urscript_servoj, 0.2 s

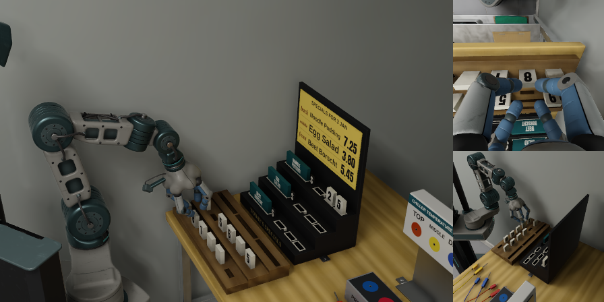R joints -44 82 -19 134 -6 46 -42, 437 -56 95, 30 -15 -94, 95 17 27, 36, tips 0 -27 157, 27 0 157, 0 27 158, -27 0 157. Torso joints 537. Base. Camera -805 -851 1101, 76 42 -49, 49 -87 0
servoj([-0.7598, 1.4310, -0.3388, 2.3388, -0.1022, 0.8046, -0.7359])
rq_move(198)
set_thumb([0.000, -0.027, 0.157])
set_index([0.027, 0.000, 0.157])
set_middle([0.000, 0.027, 0.158])
set_ring([-0.027, 0.000, 0.157])
set_torso([0.537])
set_base([0.000, 0.000, 0.0000])

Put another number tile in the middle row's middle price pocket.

servoj([-0.7585, 1.4255, -0.3277, 2.3480, -0.0978, 0.7854, -0.7363])
set_base([0.000, 0.000, 0.0003])
